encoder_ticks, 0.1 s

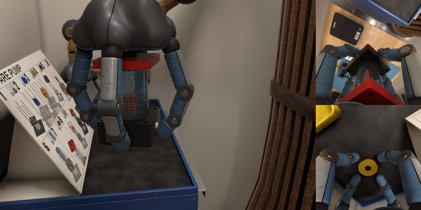R joints -4 18 15 59 -5 -76 -24, 646 -305 28, 0 0 -100, 97 24 0, 66, tips 0 -43 179, 42 0 179, 0 43 179, -42 0 179. L joints 94 49 -113 111 44 -88 99, 481 410 227, 0 0 -100, -31 -95 0, 65, tips 0 41 179, 42 0 178, 0 -43 178, -43 1 178. Torso joints 845. Base. Camera 490 804 382, -11 -94 -31, -99 13 -2
2008,2251,2223,2721,1993,1179,1778,66,0,-43,179,42,0,179,0,43,179,-42,0,179,3114,2607,763,3314,2552,1049,3172,65,0,41,179,42,0,178,0,-43,178,-43,1,178,845,0,0,2048

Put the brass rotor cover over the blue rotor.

2009,2252,2223,2709,1993,1192,1777,58,0,-38,179,36,0,179,0,38,179,-37,0,179,3116,2608,762,3316,2552,1048,3173,50,-1,15,167,8,1,161,-1,-9,162,-8,2,161,845,0,0,2048
